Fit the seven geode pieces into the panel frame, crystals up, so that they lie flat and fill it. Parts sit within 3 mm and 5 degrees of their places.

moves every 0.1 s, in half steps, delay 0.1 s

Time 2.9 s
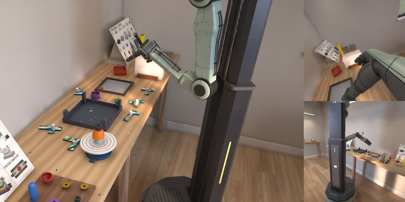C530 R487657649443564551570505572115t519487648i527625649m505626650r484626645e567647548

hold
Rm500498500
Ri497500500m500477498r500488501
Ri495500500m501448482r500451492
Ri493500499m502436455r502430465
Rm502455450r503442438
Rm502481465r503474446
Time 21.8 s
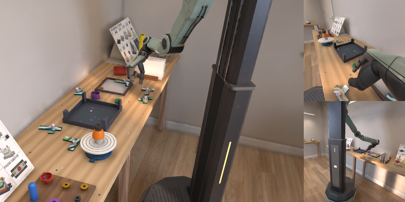C530 R490694646520585451408500462011t519535649i521578650m508553590r487548579e533620613

R533518523510492504500
R516512508
R506510500504498500500
R502506498
hold
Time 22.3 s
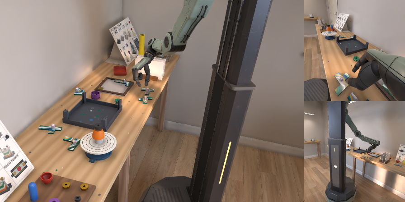C530 R497699651519589459410499457011t519535649i521578650m508553590r487548579e536618616

hold
hold
R500500498
hold
hold
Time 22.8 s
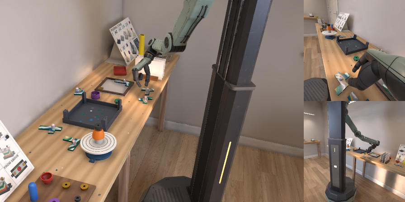C530 R497699651519589459410500457011t519535649i521578650m508553590r487548579e536619615

R500500500
hold
hold
R502506494
R504514488
R509524480
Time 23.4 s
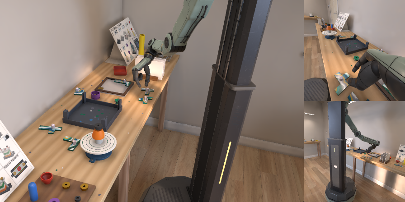C530 R498700650519589459410500457011t519535649i521578650m508553590r487548579e536619615

R513532474
R513540470
R513542470
R513534474
R511528478
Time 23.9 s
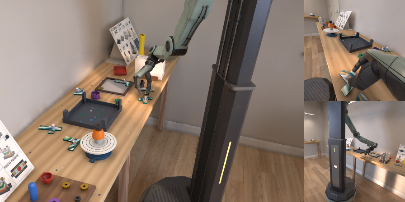C530 R501709643519589459410500457011t519535649i521578650m508553590r487548579e538622611

R506520484
R504512492
R502506496
hold
hold
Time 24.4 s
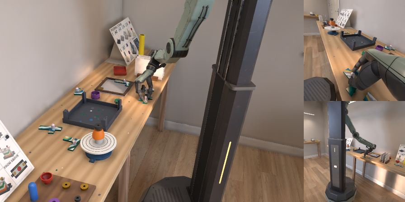C530 R502714639519589459410500457011t519535649i521578650m508553590r487548579e538624608

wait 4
Rt500503500i500496500
Rt500505500i500495500
Rt500505500i500494500
Rt500505500i501494500
Rt500504500i501494500
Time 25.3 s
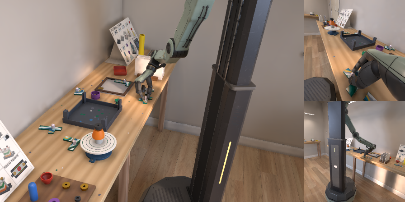C530 R502714639519589459410500457004t519539649i521572650m508553590r487548579e538624608

Rt500501500i500498500
Rt501504498i501495498m500500499r500500499
Rt501507498i501492497m500499496r500500496
R500496500
R500486500t501508498m500500496r500500496
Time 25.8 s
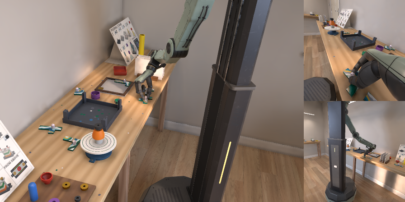C530 R502714639519589459410500457001t520540649i521570650m508552587r487549577e538624608

R498472502500502500500m500500496r500500497
R494460504500508500500m500500496r500500497
R480446509498520500500m500500496r500501497
R462436517498536500500
R451432525500548500500m500500496r500501497
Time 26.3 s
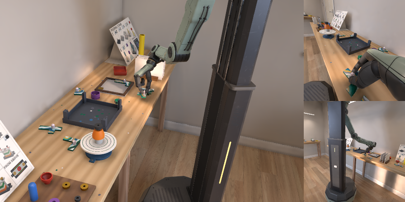C530 R497701642513589457404500472001t520541649i521570650m508552581r487549571e541628601

R451432525498554500500
R451434523498554500500
R453436523500552502500m500501498r500502498
R455438523500552502500
R459440521498554502500
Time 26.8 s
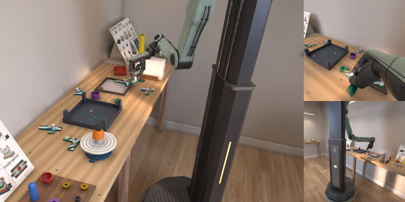C530 R485685648493589455401500517001t520541649i521570650m509553577r487551568e544632592

R463442519500554502500
R465446519500552500500
R469450519500552500500
R473454519500554502500
R480460515500552502500
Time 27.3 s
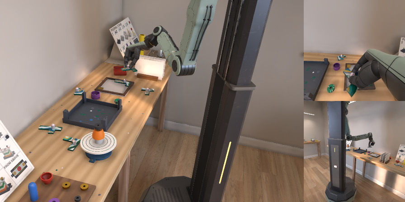C530 R474669654472589464422500563002t520541649i521570650m509553577r487552568e545635580

R484464514500552500500
R488470514500552500500
R492476514500552500500
R494480512502552500500
R496484512502550500500
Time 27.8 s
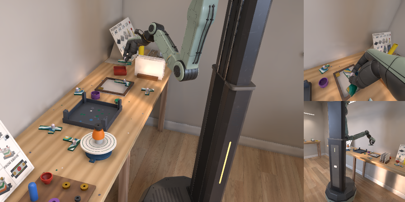C530 R470661659458589482462501593002t520541649i521570650m509553577r487552568e547637571

R500490510500548500500
R502494510500548500500
R504500510500550498500
R504502510500550498500
R502506510500550498500
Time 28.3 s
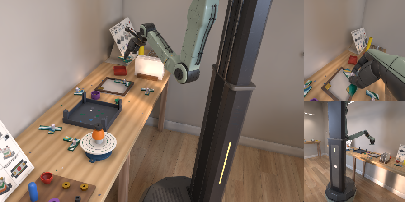C530 R470659663454589504509500600002t520541649i521570650m509553577r487552568e547638566

R502508510500550498500
R500510512500552500500
R498512512500552500500
R496514512498550498500
R492512512498548498500
